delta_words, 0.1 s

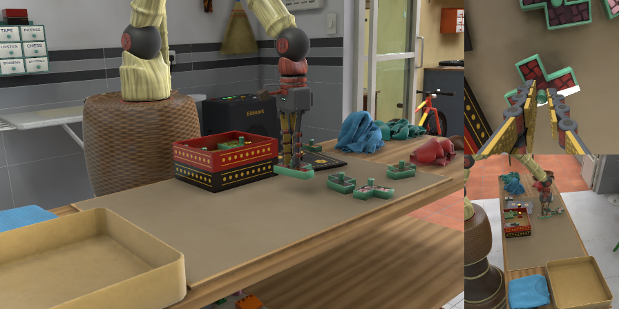R 143 297 1149, 0 100 1, 38 1 -93, 14. Base. Camera 398, -1 24 97, 100 4 0

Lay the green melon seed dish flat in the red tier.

R left 13 up 25 away 6 ccw 7 close 14
